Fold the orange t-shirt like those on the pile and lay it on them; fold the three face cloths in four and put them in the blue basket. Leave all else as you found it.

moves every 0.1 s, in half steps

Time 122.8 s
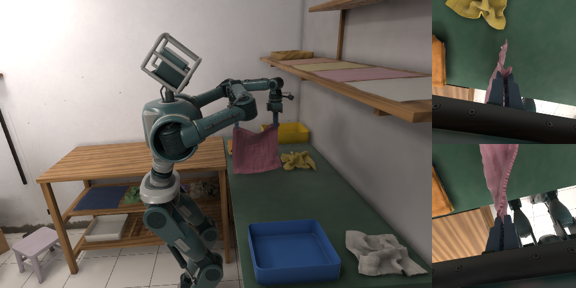C521 R516611588500600500503500400003e522567513 L567612589500600500502500400004e509567635

hold
hold
hold
hold
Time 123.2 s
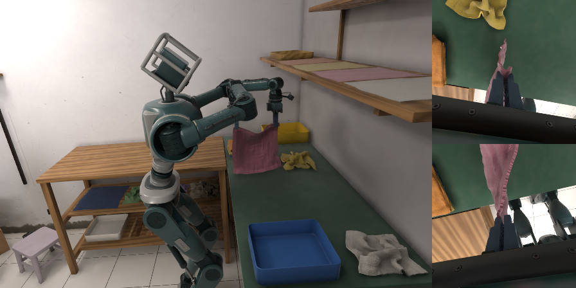C521 R516611588500600500503500400003e522567513 L567612589500600500502500400004e509567635

hold
hold
hold
hold
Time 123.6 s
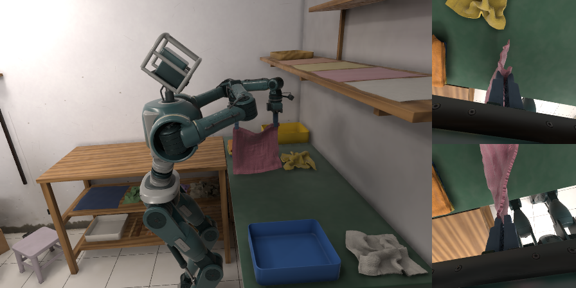C521 R516611588500600500503500400003e522567513 L567612589500600500502500400004e509567635

hold
hold
hold
hold
